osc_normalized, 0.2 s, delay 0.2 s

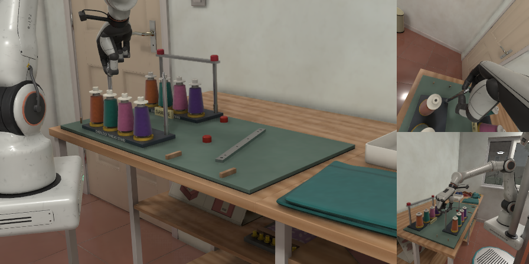R 272 555 169, 1 0 -100, -22 98 0, 4, tips 24 48 155, 25 85 156, 9 61 105, -14 57 94, -30 56 85. Base. Camera 281 -1173 466, 15 95 -28, 99 -17 -3

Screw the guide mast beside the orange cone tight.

[-0.010, 0.012, 0.000, -0.001, 0.000, 0.514, 0.93, 0.000, 0.000, 0.000, 0.000, 0.000, 0.000, 0.000, 0.000, 0.000, 0.000, 0.000, 0.000, 0.000, 0.000, 0.000, 0.000, 0.000, 0.000]
